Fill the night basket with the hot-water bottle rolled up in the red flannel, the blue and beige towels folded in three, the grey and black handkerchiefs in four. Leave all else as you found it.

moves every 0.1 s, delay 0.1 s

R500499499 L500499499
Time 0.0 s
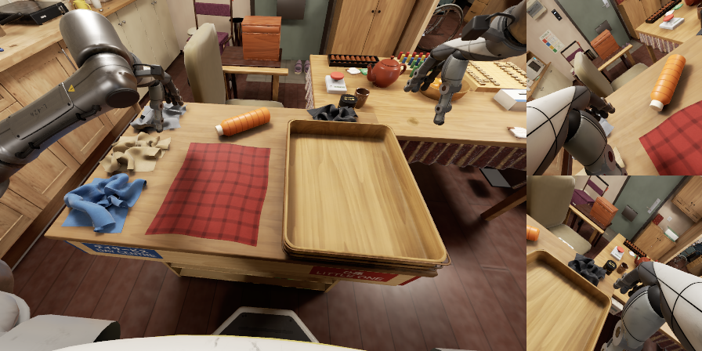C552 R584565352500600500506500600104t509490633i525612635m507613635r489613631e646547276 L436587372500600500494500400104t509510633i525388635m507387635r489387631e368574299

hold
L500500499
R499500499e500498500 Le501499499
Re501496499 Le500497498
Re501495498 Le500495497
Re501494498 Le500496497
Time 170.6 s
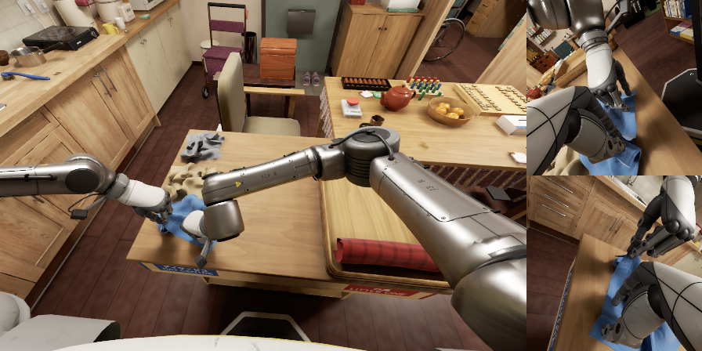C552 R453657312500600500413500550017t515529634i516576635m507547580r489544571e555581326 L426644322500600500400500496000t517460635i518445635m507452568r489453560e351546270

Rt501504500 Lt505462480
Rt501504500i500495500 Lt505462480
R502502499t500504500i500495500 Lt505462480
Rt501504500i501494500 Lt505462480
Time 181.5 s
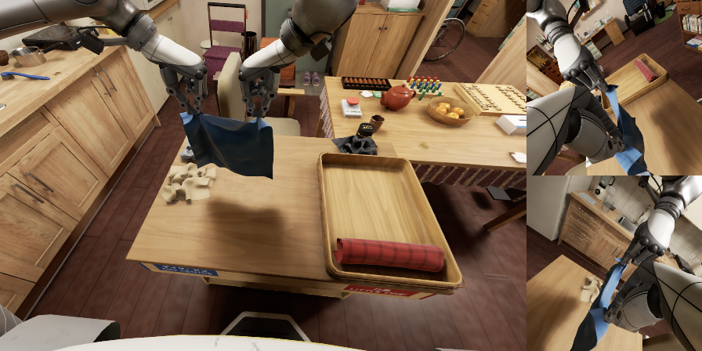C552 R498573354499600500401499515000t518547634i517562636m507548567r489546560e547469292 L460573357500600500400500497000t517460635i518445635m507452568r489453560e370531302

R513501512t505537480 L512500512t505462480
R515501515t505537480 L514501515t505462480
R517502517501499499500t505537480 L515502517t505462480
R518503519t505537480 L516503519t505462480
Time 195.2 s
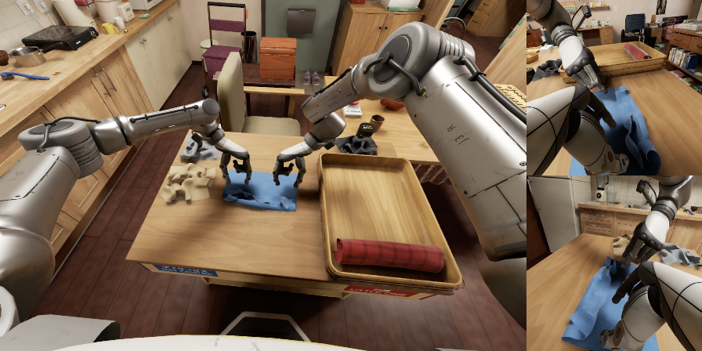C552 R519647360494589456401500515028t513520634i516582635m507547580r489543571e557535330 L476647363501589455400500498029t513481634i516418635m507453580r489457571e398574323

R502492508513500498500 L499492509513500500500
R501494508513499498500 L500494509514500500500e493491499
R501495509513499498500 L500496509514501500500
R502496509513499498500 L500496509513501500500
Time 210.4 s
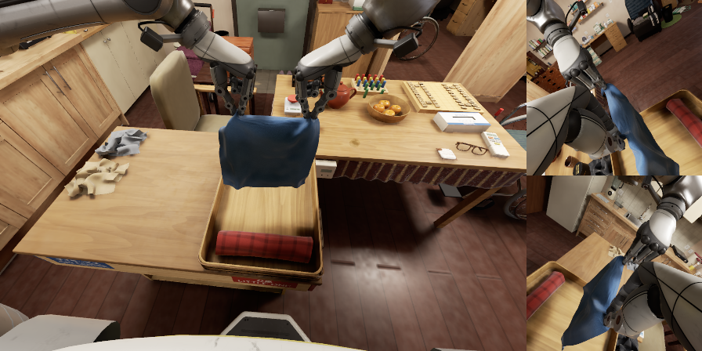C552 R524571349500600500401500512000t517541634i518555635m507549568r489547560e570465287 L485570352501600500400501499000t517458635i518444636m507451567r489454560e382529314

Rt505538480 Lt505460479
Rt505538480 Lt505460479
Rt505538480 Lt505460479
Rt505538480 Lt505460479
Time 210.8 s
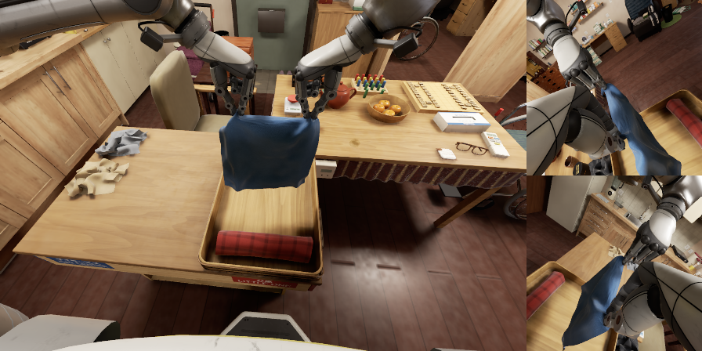C552 R524571349500600500401500512000t517541634i518555635m507549568r489547560e570465287 L485570352501600500400501499000t517458635i518444636m507451567r489454560e383529314

Rt505538480 Lt505460479
Rt505538480 Lt505460479
Rt505538480 Lt505460479
Rt505538480 Lt505460479
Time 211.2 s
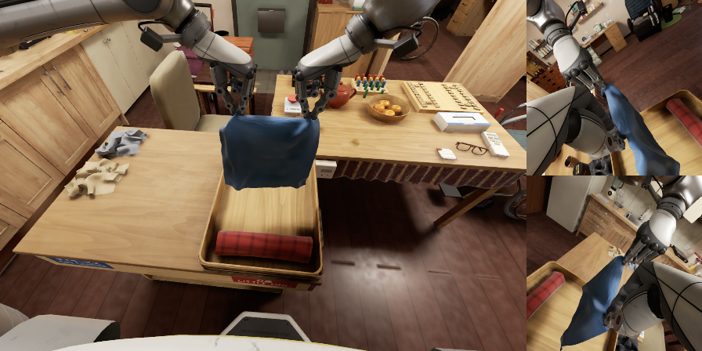C552 R524571349500600500401500512000t517541634i518555635m507549568r489547560e570465287 L485570352501600500400501499000t517458635i518444636m507451567r489454560e382529314

Rt505538480 Lt505460479
Rt505538480 Lt505460479
Rt505538480 Lt505460479
Rt505538480 Lt505460479
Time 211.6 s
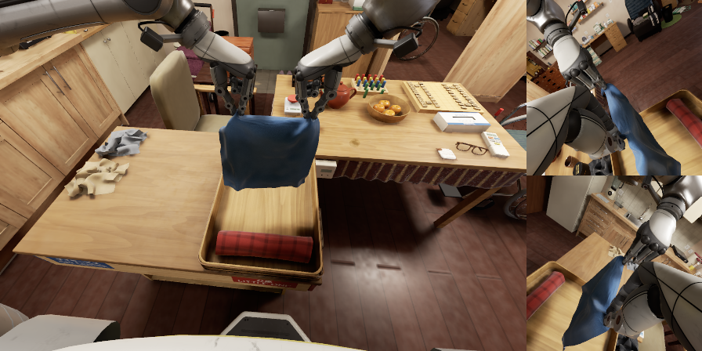C552 R524571349500600500401500512000t517541634i518555635m507549568r489547560e570465287 L485570352501600500400501499000t517458635i518444636m507451567r489454560e382529314

Rt505538480 Lt505460479
Rt505538480 Lt505460479
Rt505538480 Lt505460479
Rt505538480 Lt505460479
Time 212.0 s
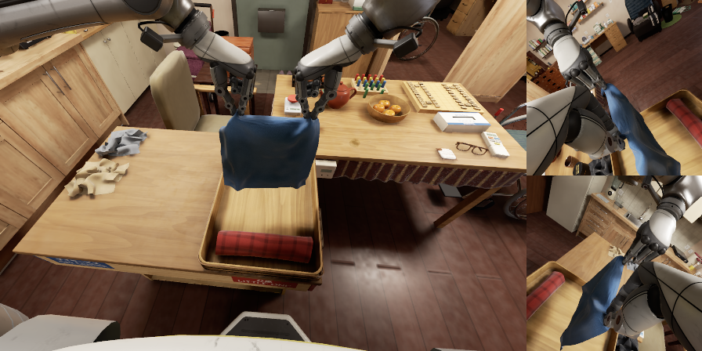C552 R524571349500600500401500512000t517541634i518555635m507549568r489547560e570465287 L485570352501600500400501499000t517458635i518444636m507451567r489454560e382529314

Rt505538480 Lt505460479
Rt505538480 Lt505460479
R501499496t505538480 L501499497t505460479
R500499493t505538480 L500499494t505460479
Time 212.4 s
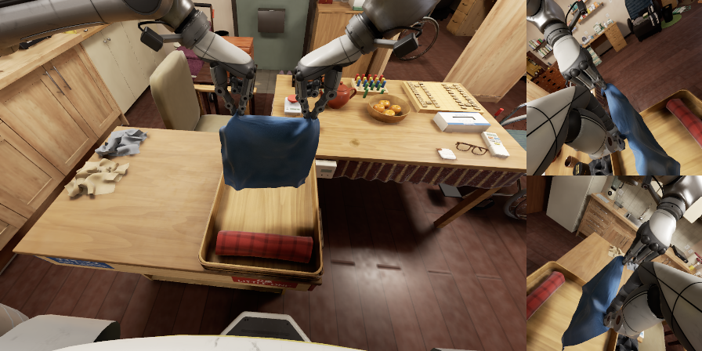C552 R524571349500600500401500512000t517541634i518555635m507549568r489547560e570465287 L485571351501600500400501499000t517458635i518444636m507451567r489454560e382529314

R500500490500501500500t505538480 L500499490t505460479
R499500486t505538480 L500500486t505460479
R499500483t505538480 L500501484500501501500t505460479
R499501481500501500500t505538480 L500502482t505460479
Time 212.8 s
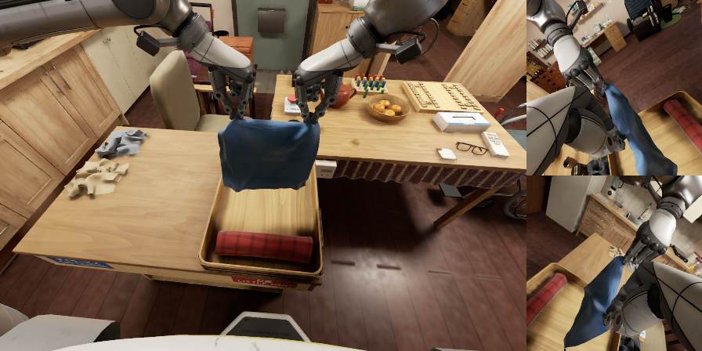C552 R524571344500600500401500513000t517541634i518555635m507549568r489547560e571463284 L485571347500600500400500500000t517458635i518444636m507451567r489454560e381529312

R499503480t505538480 L500503481t505460479
R499504479500501500500t505538480 L499503480500501500500t505460479
R498504479t505538481 L499504480t505460479
R498504479t505538480 L499506480t505460479
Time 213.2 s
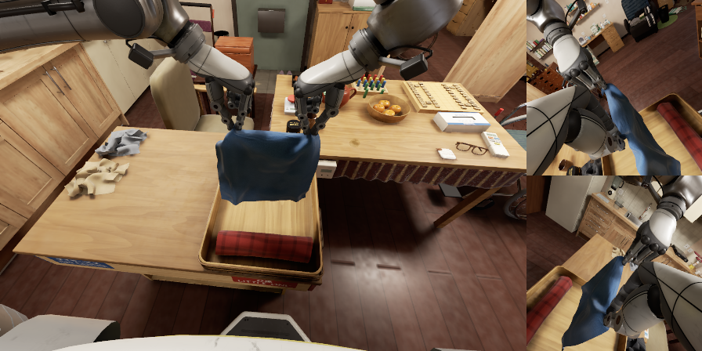C552 R523573336500600500401500515000t517541634i518555635m507549568r489547560e572461280 L484573339500600500400500501000t517458635i518444636m507451567r489454560e378529310

R499506480t505538480 L499507480t505460479
R500508481t505538480 L500507481t505460479
R500509482t505538480 L500509482t505460479e496500496
R500510482t505538480 L500510483t505460479
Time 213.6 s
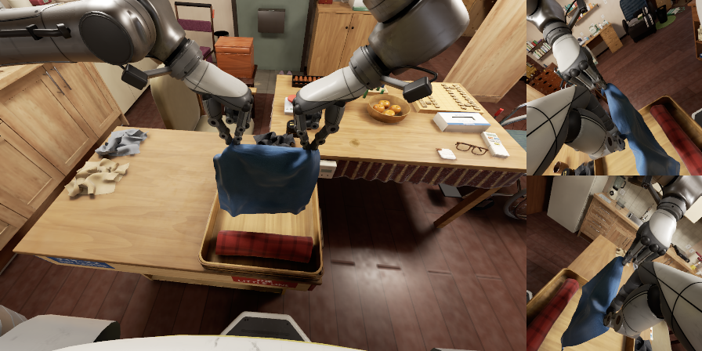C552 R522576328500600500401500515000t517541634i518555635m507549568r489547560e574461279 L484576331500600500400500501000t517458635i518444636m507451567r489454560e375529308

R500512484t505538481 L500512484t505460479
R500514486t505538481 L500514485t505460479
R500516489t505538480 L500516489t505460479
R501518494t505538480 L500518494t505460479
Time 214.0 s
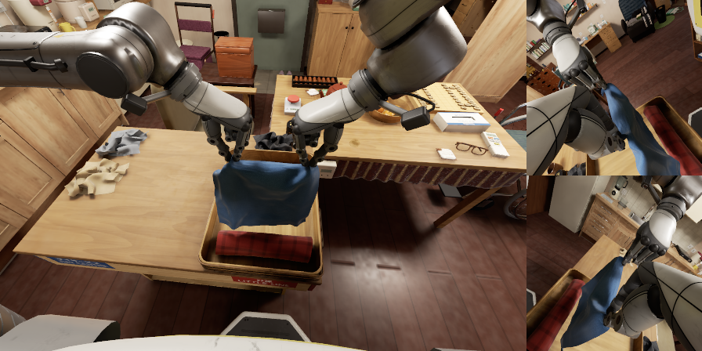C552 R522583322500600500401500514000t517541634i518555635m507549568r489547560e576463281 L483583325500600500400500501000t517458635i518444636m507451567r489454560e374532307

R501519497t505538480 L501520497t505460479
R501519498t505538480 L501520498t505460479
R501519499t505538480 L501519499t505460479
R501519500t505538480 L501518501t505460479
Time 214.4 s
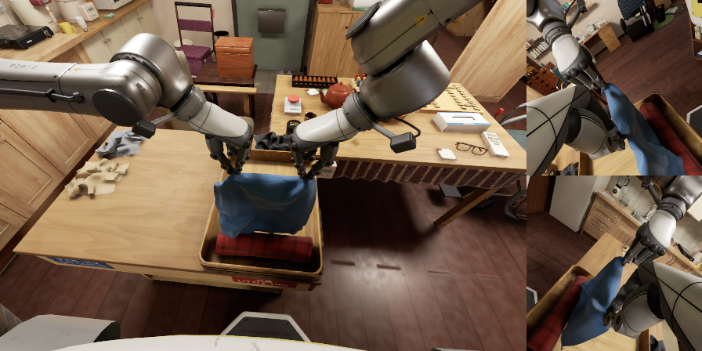C552 R522591322500600500401500514000t517541634i518555635m507549568r489547560e578468289 L483592325500600499400500501000t517458635i518444636m507451567r489454560e373537307

R501517504t505538480 L501517505t505460479
R501514510t505538480 L501515510t505460479
R502513513t505538480 L501513512t505460479
R502513514t505538480 L501512514t505460479
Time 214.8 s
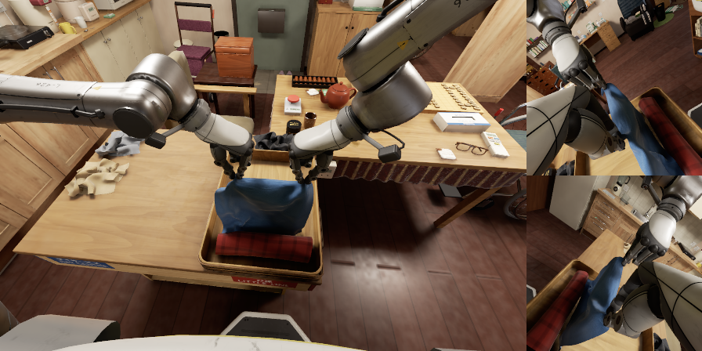C552 R522599326500600499401500514000t517541634i518555635m507549568r489547560e579474296 L484599329500600499400500501000t517458635i518444636m507451567r489454560e374542309

R502513514501501500500t505538480 L502512514t505460479e506506506
R502513513t505538480 L502513513t505460479
R502512513t505538480 L502512513t505460479
R502512514t505538480 L501512513t505460479
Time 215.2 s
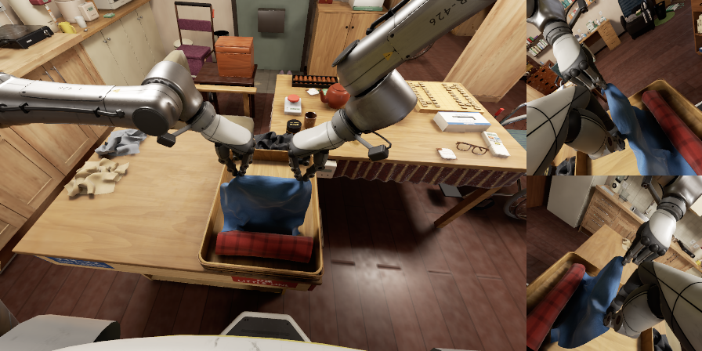C552 R523604332500600500401500515000t517541634i518555635m507549568r489547560e578480301 L484604335500600499400500501000t517458635i518444636m507451567r489454560e376545311

R502512514t505538480 L501512514t505460479
R501511515t505538480 L502511515t505460479
R502510515t505538480 L502510516t505460479
R502509516t505538480 L502509516t505460479
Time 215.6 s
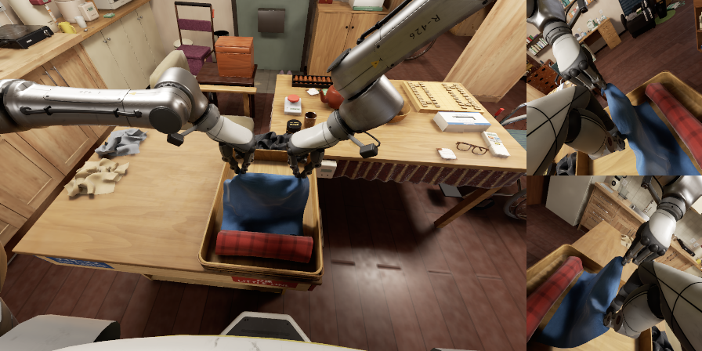C552 R523609339500600500401500515000t517541634i518555635m507549568r489547560e578485306 L484609342500600499400500501000t517458635i518444636m507451567r489454560e379548313

R502509515t505538480 L501509515t505460479
R502510513t505538480 L501509514t505460479
R501510511t505538480 L501510510t505460479
R501510507t505538480 L501510507t505460479
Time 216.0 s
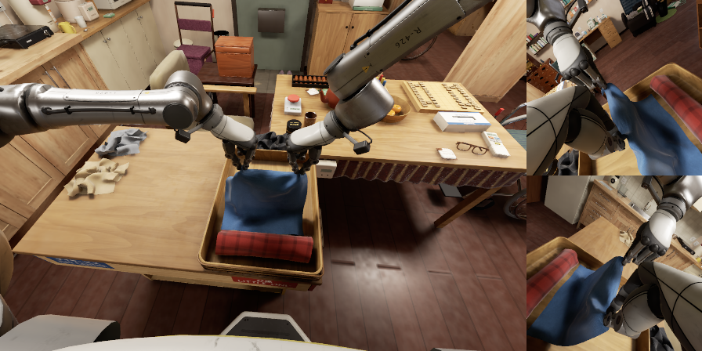C552 R523614346500600500401500515000t517541634i518555635m507549568r489547560e576490310 L485614349500600499400500501000t517458635i518444636m507451567r489454560e381551315

R501508503t505538480 L501508504t505460479
R501506502t505538480 L501506501t505460479
R501504501t505538480 L501503500t505460479
Rt505538480 Lt505460479
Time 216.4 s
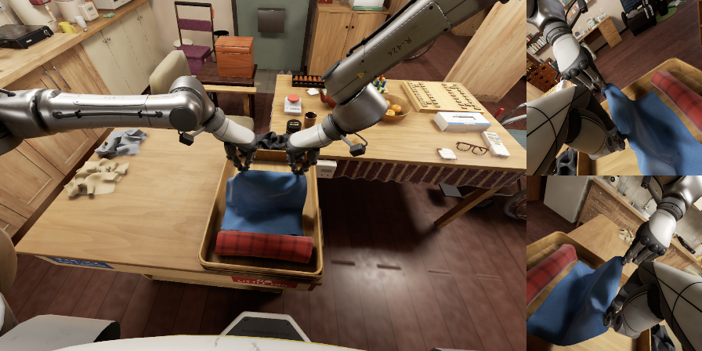C552 R524617347500600500401500515000t517541634i518555635m507549568r489547560e576493312 L485617350500600500400500501000t517458635i518444636m507451567r489454560e382553316

Rt505538480 Lt505460479
Rt505538480 Lt505460479
Rt505538480 Lt505460479
Rt505538480 Lt505460479
R501499497t505538480 L500500497t505460479
R500500494t505538480 L500501495t505460479
R500502492t505538480 L500502492t505460479
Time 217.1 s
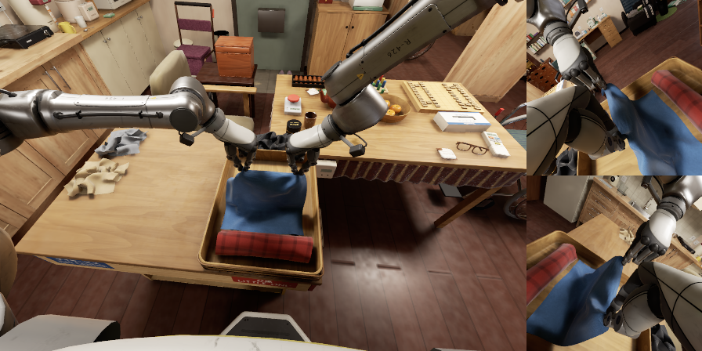C552 R524617347500600500401500515000t517541634i518555635m507549568r489547560e577493312 L485617350500600500400500501000t517458635i518444636m507451567r489454560e381554315

R500503490t505538480 L500503490t505460479
R500504488t505538480 L500504488501500500500t505460479
R501505486t505538480 L500505486t505460479
R501506484t505538480 L500506484t505460479e497503497
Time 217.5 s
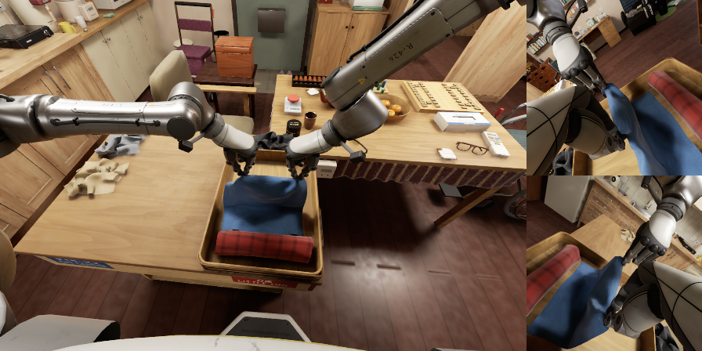C552 R523619343500600500401500515000t517541634i518555635m507549568r489547560e579494312 L485619346500600501400500501000t517458635i518444636m507451567r489454560e380555314

R500506484t505538480 L500507485t505460479e498502498
R500507485t505538480 L499507485t505460479
R500507486t505538480e501507504 L499507485t505460479
R500508485t505538480 L500508485t505460479
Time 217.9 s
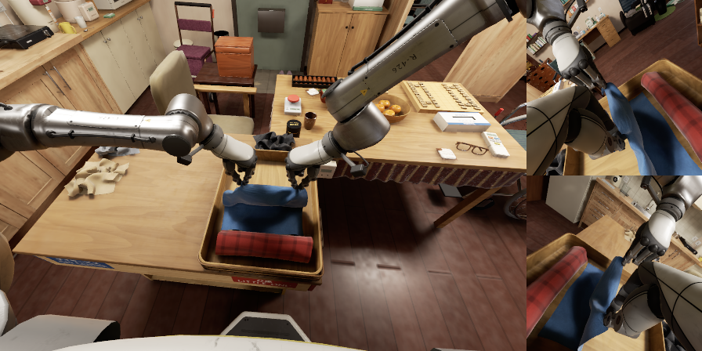C552 R523622336500600500401500515000t517541634i518555635m507549568r489547560e581496313 L484623339500600501400500501000t517458635i518444636m507451567r489454560e378557312

R500508486t505538480 L500509486t505460479
R500508486t505538480 L500508486t505460479
R500508486t505538480 L500508486t505460479
R500509486t505538480 L500509486t505460479
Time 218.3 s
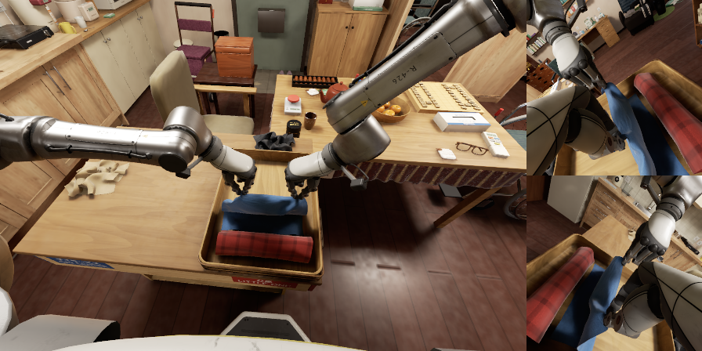C552 R523626331500600500401500515000t517541634i518555635m507549568r489547560e585500315 L484627334500600500400500501000t517458635i518444636m507451567r489454560e376560310

R500509486t505538480 L499509487t505460479
R499510487t505538480 L499510487t505460479
R499510487t505538480 L500510487t505460479
R500510488t505538480 L500510487t505460479
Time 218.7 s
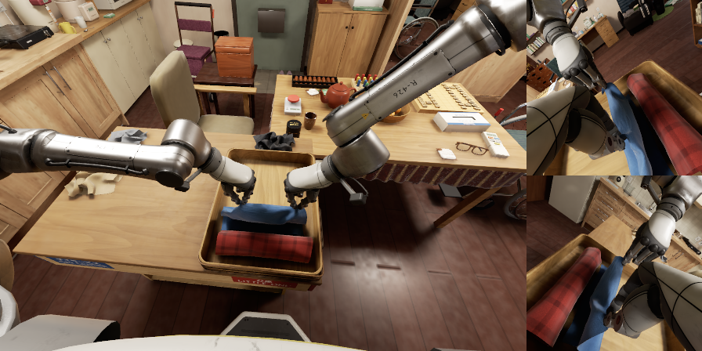C552 R522631325500600500401500515000t517541634i518555635m507549568r489547560e588506317 L484631328500600500400500501000t517458635i518444636m507451567r489454560e375565309

R500510488t505538480 L500510487t505460479
R500510488t505538480 L500510488t505460479
R500510488t505538480 L500510489t505460479
R500509490t505538480 L499509491t505460479
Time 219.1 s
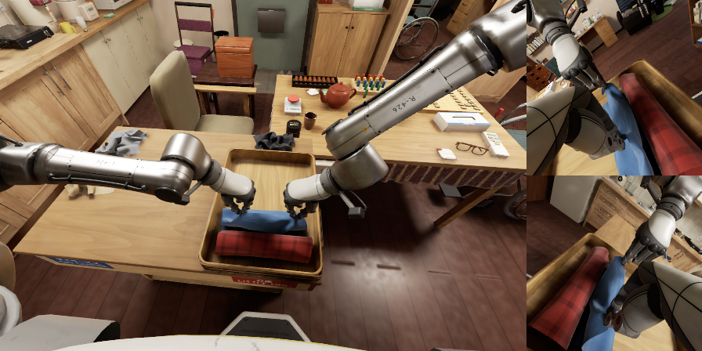C552 R522636320500600500401500515000t517541634i518555635m507549568r489547560e592512318 L483636324500600500400500501000t517458635i518444636m507451567r489454560e374570307

R500507492t505538480 L499508492t505460479
R500506494t505538480 L500506493t505460479
R501504495t505538480 L500504495t505460479
R501502496t505538480 L500502497t505460479
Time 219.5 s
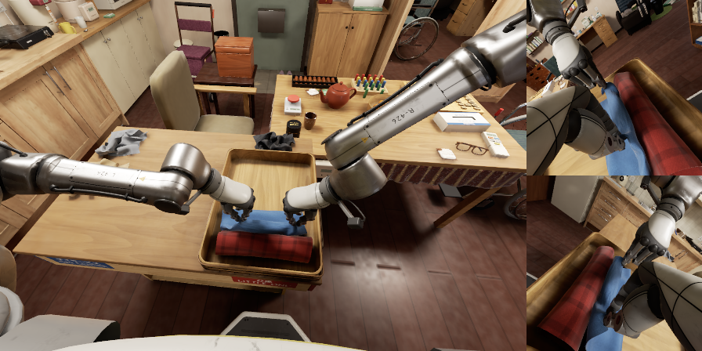C552 R522639318500600500401500515000t517541634i518555635m507549568r489547560e594517319 L483639321500600500400500501000t517458635i518444636m507451567r489454560e374572305

Rt505538480 Lt505460479
Rt505538480 Lt505460479
Rt505538480 Lt505460479
Rt505538480 Lt505460479
R501500501t505538480 L501500500t505460479
R501501502t505538480 L501501502t505460479
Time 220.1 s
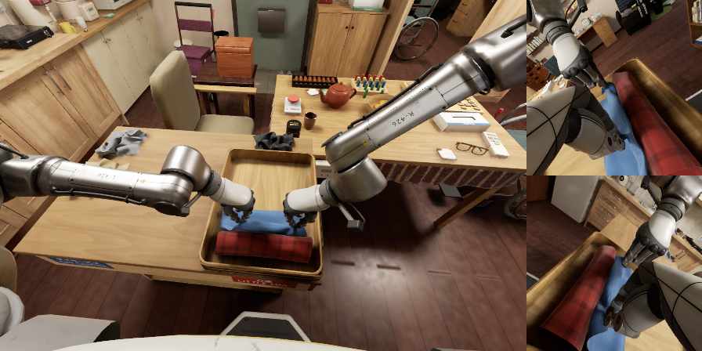C552 R522639317500600500401500515000t517541634i518555635m507549568r489547560e594517319 L483640321500600500400500501000t517458635i518444636m507451567r489454560e374573305

R501502504t505538480 L501501504t505460479
R501502506500499500500t505538480 L501501505t505460479
R501503507t505538480 L501503506t505460479
R500504509t505538480 L501504508t505460479
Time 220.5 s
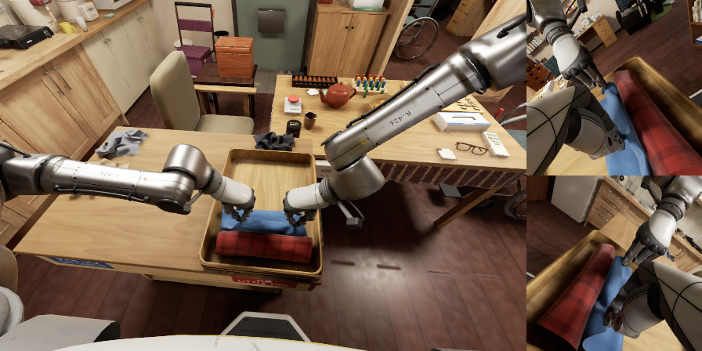C552 R522640320500600500401500514000t517541634i518555635m507549568r489547560e592517320 L483641323500600500400500501000t517458635i518444636m507451567r489454560e375573306

R500505510t505538480 L501504509t505460479
R501505510t505538480 L501504510t505460479
R501505509t505538480 L501505509t505460479
R501506509t505538480 L501505509t505460479
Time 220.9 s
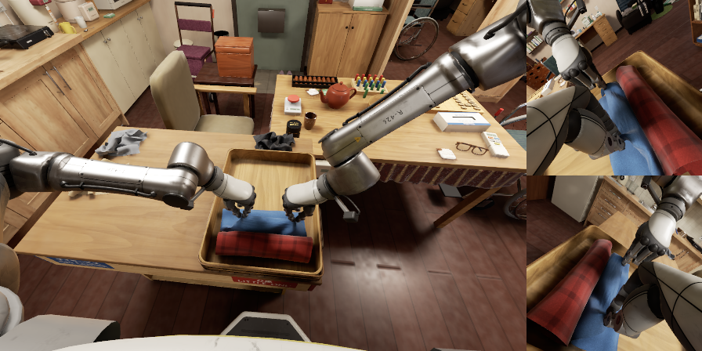C552 R522643324500600500401500514000t517541634i518555635m507549568r489547560e590518321 L484643327500600500400500501000t517458635i518444636m507451567r489454560e376573307

R501506508t505538480 L501505508t505460479
R501507509t505538480 L501506509t505460479
R501507508t505538480 L501507508t505460479
R501507508t505538480 L501507508t505460479
